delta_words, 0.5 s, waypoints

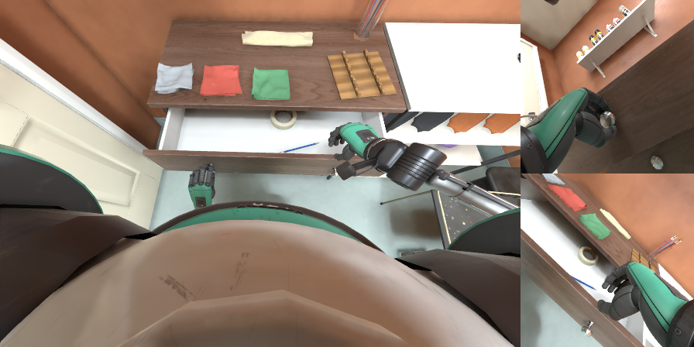R 212 450 230, -3 99 13, -19 -14 97, 22, tips 15 28 124, 21 65 125, 4 65 125, -12 66 122, -27 68 109. L -185 597 216, 3 33 94, -1 95 -33, 22, tips 16 -29 123, 22 -67 125, 4 -66 125, -12 -61 121, -28 -63 110. Base. Head 6 66. Camera 642, -1 94 33, 100 1 0

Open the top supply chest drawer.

R up 1 near 1 tipaway 0 open 1t500500500i500501500m500501500r499500500l500500500 L left 2 up 2 near 35 tipaway 1 close 15t503471488i498520493m500510496r500500500l500499500 B500500500
